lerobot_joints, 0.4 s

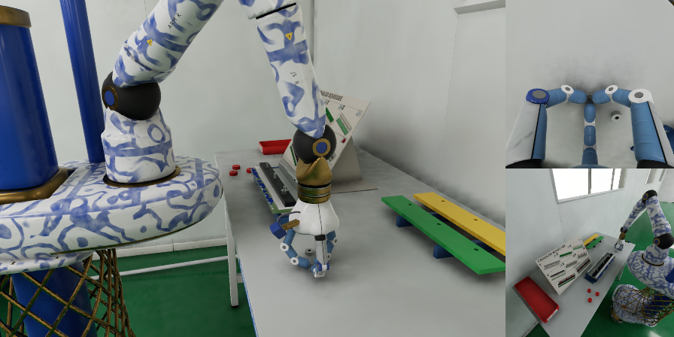R joints 43 43 14 123 -34 17 -89, 380 -185 5, 1 1 -100, 2 100 1, 12, tips 0 -14 132, 12 7 132, -12 7 132. Torso joints 576. Base. Camera 176 -765 406, 15 94 -30, 98 -17 -4
{"j1.pos": 42.8, "j2.pos": 43.3, "j3.pos": 14.1, "j4.pos": 123.3, "j5.pos": -33.6, "j6.pos": 16.8, "j7.pos": -88.7, "grip.pos": 8, "thumb_x.pos": 0.0, "thumb_y.pos": -14.3, "thumb_z.pos": 131.9, "index_x.pos": 11.6, "index_y.pos": 6.6, "index_z.pos": 132.1, "middle_x.pos": -12.4, "middle_y.pos": 7.2, "middle_z.pos": 132.0, "t1.pos": 575.5, "forward.pos": 0.0, "left.pos": 0.0, "turn_left.pos": 0.0}

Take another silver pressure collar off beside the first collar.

{"j1.pos": 42.6, "j2.pos": 43.0, "j3.pos": 13.9, "j4.pos": 123.4, "j5.pos": -32.7, "j6.pos": 16.9, "j7.pos": -87.4, "grip.pos": 15, "thumb_x.pos": 0.0, "thumb_y.pos": -20.2, "thumb_z.pos": 132.0, "index_x.pos": 17.1, "index_y.pos": 9.8, "index_z.pos": 132.0, "middle_x.pos": -17.0, "middle_y.pos": 10.4, "middle_z.pos": 132.0, "t1.pos": 575.5, "forward.pos": 0.1, "left.pos": 0.0, "turn_left.pos": 0.0}
